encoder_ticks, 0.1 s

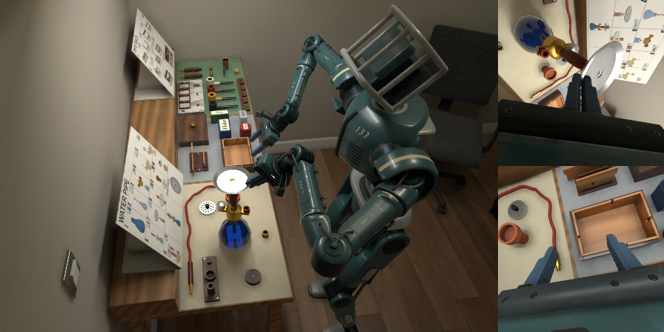R joints 81 82 -121 135 11 -54 -91, 384 -317 137, 65 -3 -76, -5 -100 0, 77. L joints 86 39 -82 131 50 -80 -21, 443 51 324, 63 -29 -72, 66 -30 69, 4. Torso joints 481. Base. Camera 563 926 1291, -9 -70 -71, -99 13 0
2965,2986,669,3588,2175,1438,1017,77,3022,2493,1120,3544,2621,1142,1812,4,481,0,0,2048

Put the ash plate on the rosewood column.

2965,2985,669,3588,2176,1438,1017,77,3014,2490,1114,3538,2608,1147,1813,0,481,0,0,2048
